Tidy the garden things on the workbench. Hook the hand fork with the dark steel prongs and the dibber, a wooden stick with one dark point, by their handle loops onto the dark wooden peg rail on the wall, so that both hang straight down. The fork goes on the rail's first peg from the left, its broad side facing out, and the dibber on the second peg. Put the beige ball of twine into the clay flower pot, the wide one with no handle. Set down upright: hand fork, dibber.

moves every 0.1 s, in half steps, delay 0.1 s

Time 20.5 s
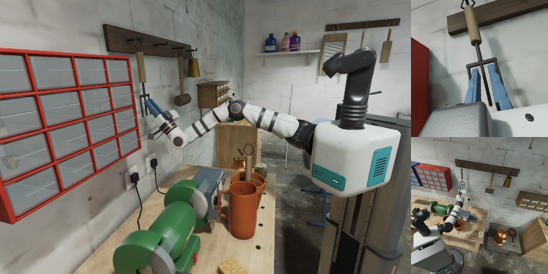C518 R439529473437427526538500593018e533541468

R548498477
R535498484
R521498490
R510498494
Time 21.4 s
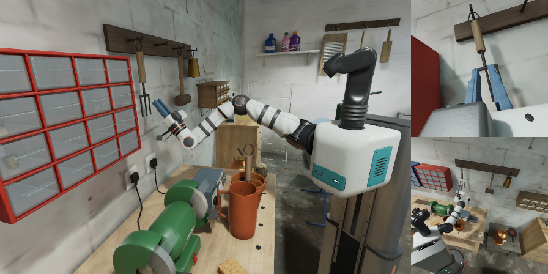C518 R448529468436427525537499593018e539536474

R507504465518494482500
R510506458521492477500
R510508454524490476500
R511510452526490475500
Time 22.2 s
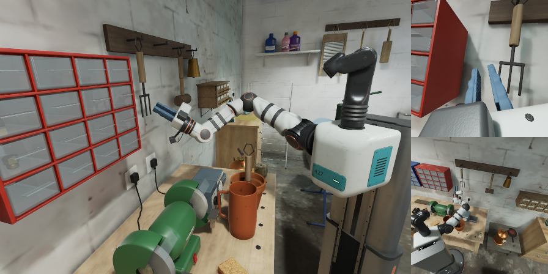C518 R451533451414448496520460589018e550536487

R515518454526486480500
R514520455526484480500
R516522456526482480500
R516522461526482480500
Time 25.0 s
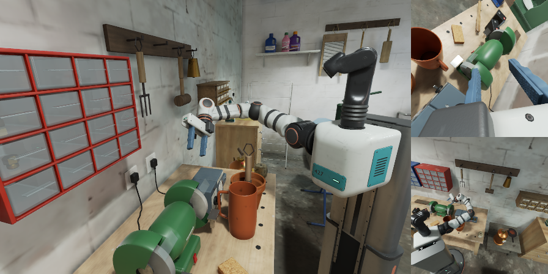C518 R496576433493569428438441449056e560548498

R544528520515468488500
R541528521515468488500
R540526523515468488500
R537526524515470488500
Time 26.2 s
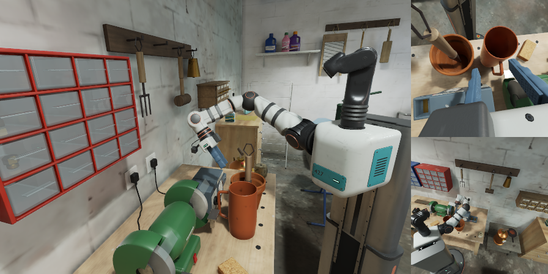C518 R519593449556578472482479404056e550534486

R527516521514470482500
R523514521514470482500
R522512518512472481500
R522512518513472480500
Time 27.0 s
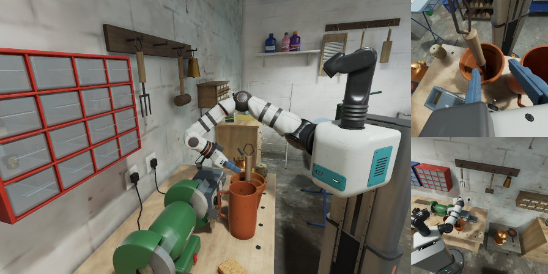C518 R529600458579559517523497403056e539533471

R520500510513476475500
R516500508512480477500
R512498506510482480500
R512496504508486484500
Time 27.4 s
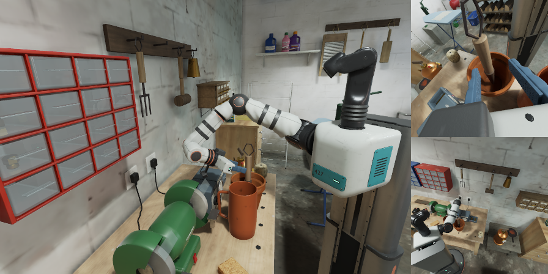C518 R533600461583541537540500409056e534535462

R508498502505492489500
hold
R503498499
hold
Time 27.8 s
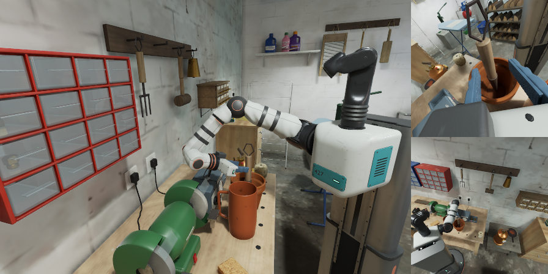C518 R534600462584532544547500412056e532536458

hold
R509502500
R518504505
R528508512
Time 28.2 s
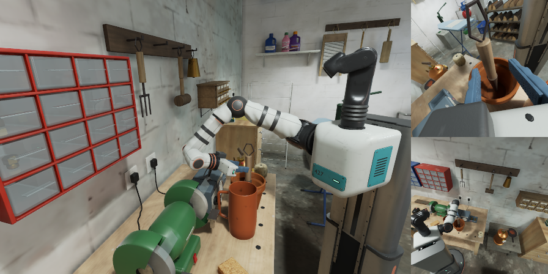C518 R535600462584533544547500412056e532536459

R536512514
R540514514
R541512512
R535510507500500500500
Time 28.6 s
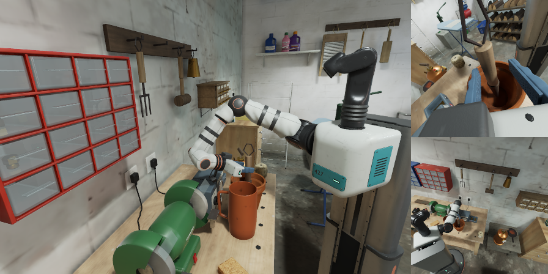C518 R541603465583533544547500412056e534536465

R526508502
R518504500
R510502498
R505500498
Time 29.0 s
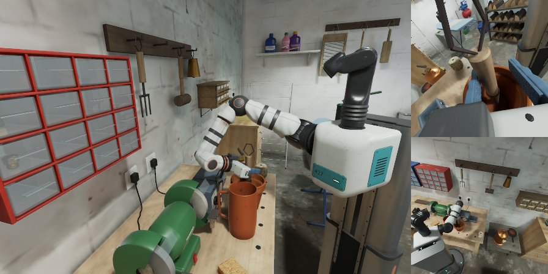C518 R547605467583533544547500412056e536537469

hold
hold
R501500498500500500460
R501500498500500500460
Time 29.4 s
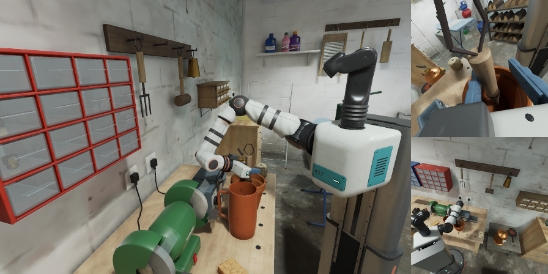C518 R548605467583533544547500412056e536537469

R503500499500500500460
R503498499500500500460
R503498499500500500473
hold
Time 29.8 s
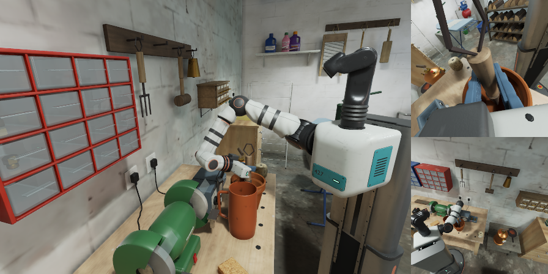C518 R548605467583533544547500412026e536537469

R502498496
hold
hold
hold
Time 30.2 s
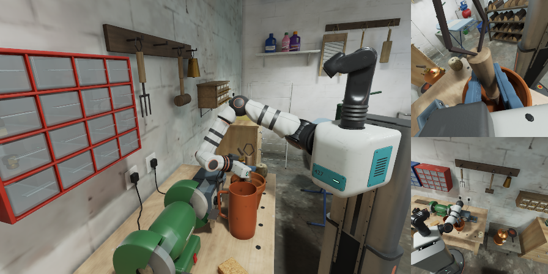C518 R548605467584533544547500412026e536537469

hold
R503490499e500492500
R503476499e500478500
R504462497e500464500
R504450497e503456504
R501442498e506452505
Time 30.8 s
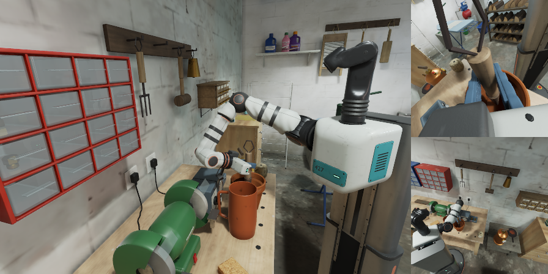C518 R548600467584532544547500412026e536532469

R501450498e503456504
R504456497e502458501
R504458497e500460500
R501456498e502460501
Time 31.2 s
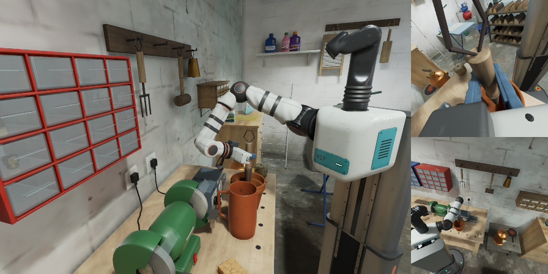C518 R548589467583533544547500412026e537522470

R501462498e498462499
R503474499e494468495
R504488497e495484497
hold
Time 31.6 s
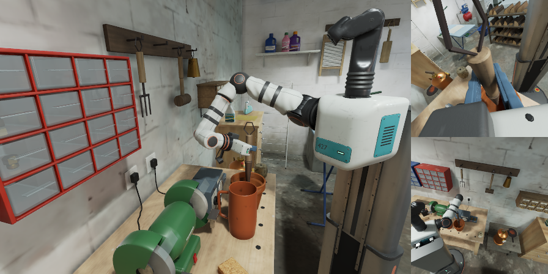C518 R548581467584532544547500412026e536513469

R501498498
hold
hold
R499492502500494500500
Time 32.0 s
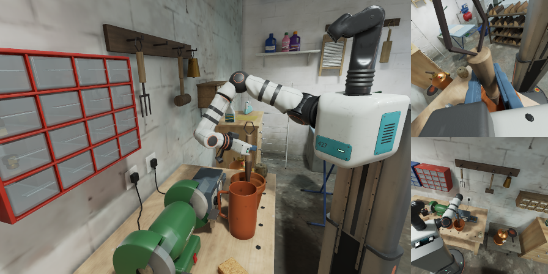C518 R548581467584533544547500412026e536513469

R495488504497488501500
R489480508495482502500
R482472513492474503500
R476466517491468504500
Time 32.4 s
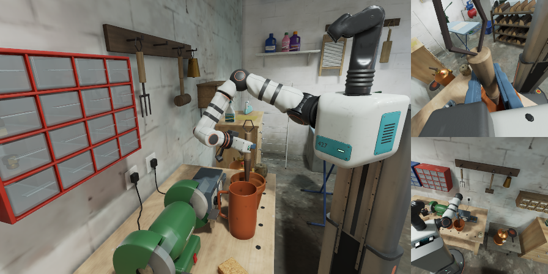C518 R546579468579534551554498416026e537510468

R472462519491466504500
R469462520492464503500
R468460522492464503500
R463458524494464504500
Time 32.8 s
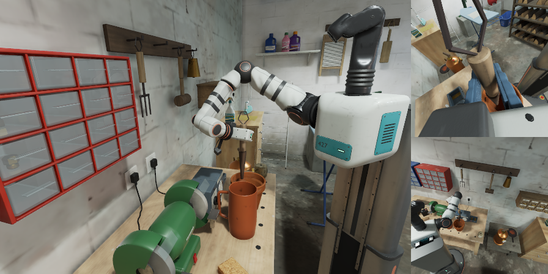C518 R539571473563541566574494433026e541502467

R460456525493464505500
R457452527495464504500
R453446530497462505500
R449440530499462506500
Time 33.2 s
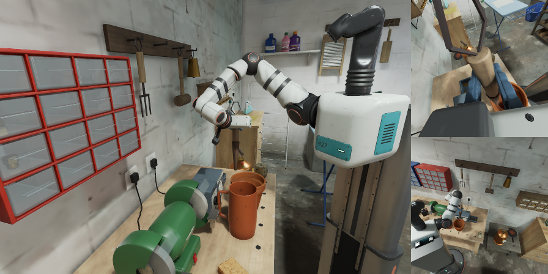C518 R530562479541547578590494456026e548495469

R446436531502464505500
R442430533504464505500
R441424532504462505500
R441420532505462507500
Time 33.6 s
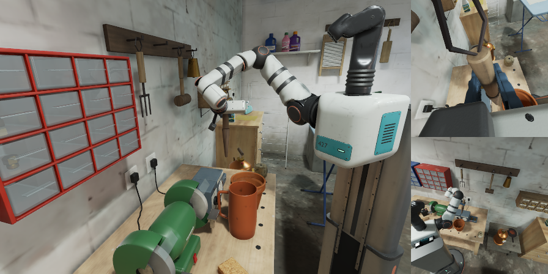C518 R518548487516548586599497484026e557490472

R441416532506462505500
R441416532508462506500
R441416532508464506500
R441416531508464506500
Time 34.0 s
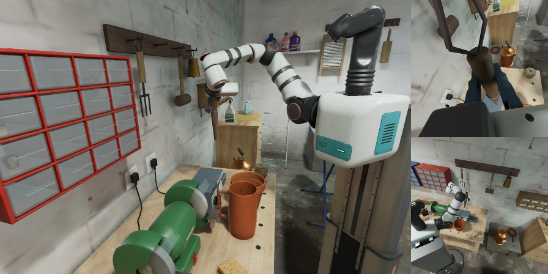C518 R504530494489545588599501513026e566487476

R440416530510462507500
R439416531510462507500
R440420534510464507500
R439424536510464507500
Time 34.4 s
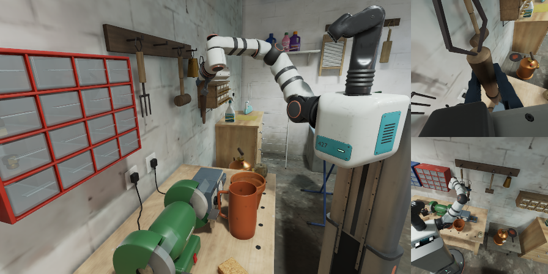C518 R491512502463539584592503540026e572488481

R433428538512464508500
R428436539512464508500
R425442540512464506500
R425454540514468507500
